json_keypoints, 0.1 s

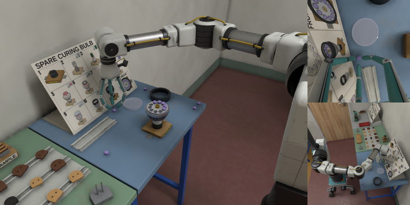R 713 -87 37, 0 0 -100, -75 66 0, 25, tips 0 -19 199, 17 9 199, -16 10 199. Base. Camera 100 528 644, 45 -69 -57, -83 -55 0
{"arm": {"points": [713.1, -87.0, 157.4, 730.2, -101.7, 37.4, 696.4, -72.0, 37.4], "thumb": [0.0, -18.8, 199.1], "index": [16.6, 9.3, 199.5], "middle": [-16.3, 9.6, 199.2]}, "base": [0.0, 0.0, 0.000]}

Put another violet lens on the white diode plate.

{"arm": {"points": [713.7, -87.1, 152.0, 731.0, -101.9, 32.0, 696.8, -71.8, 32.0], "index": [16.6, 9.2, 199.5], "middle": [-15.6, 9.8, 199.1]}, "base": [0.1, 0.1, 0.000]}
